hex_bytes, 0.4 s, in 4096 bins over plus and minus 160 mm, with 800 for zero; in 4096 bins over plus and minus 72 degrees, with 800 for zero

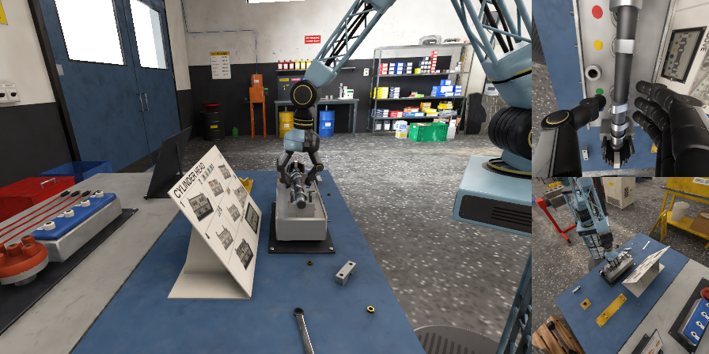R 97 316 869, -8 100 4, -100 -8 3, 48, tips 0 -37 176, 30 34 178, 0 35 178, -30 35 178. Base. Camera 465, -1 33 94, 100 3 0

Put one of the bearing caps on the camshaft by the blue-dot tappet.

7DE82E5D1800800800AE8800800800800800800800800800800800800800800800
